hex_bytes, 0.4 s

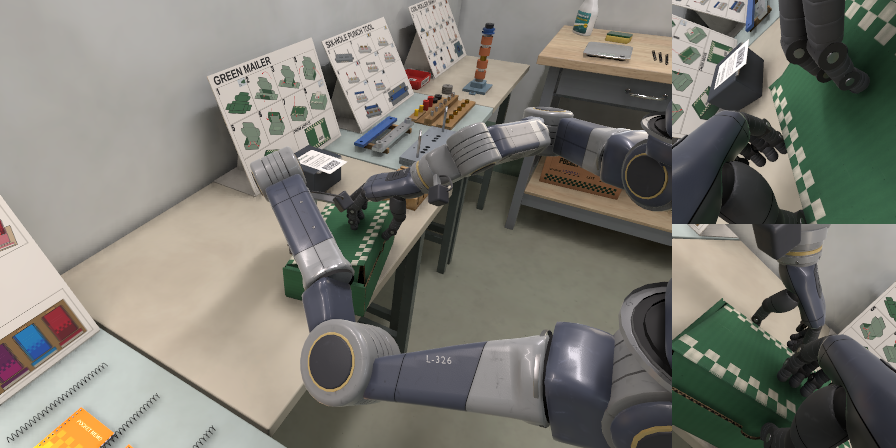R 70 495 670, -18 98 7, -93 -19 32, 46, tips 15 19 124, 21 79 125, 4 82 125, -12 77 122, -28 79 110. L -70 536 699, -13 99 5, -25 1 -97, 60, tips 15 -9 125, 21 -84 125, 4 -84 125, -13 -85 122, -27 -87 109. Base. Camera 1402, 0 59 81, 100 0 0

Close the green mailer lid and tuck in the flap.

8057C483F8EE7FB7FF7E37FB7CF8068008138068097F280180081B8008058198008008008008008008005F9800800800800800800800800800800800800800800800800800800
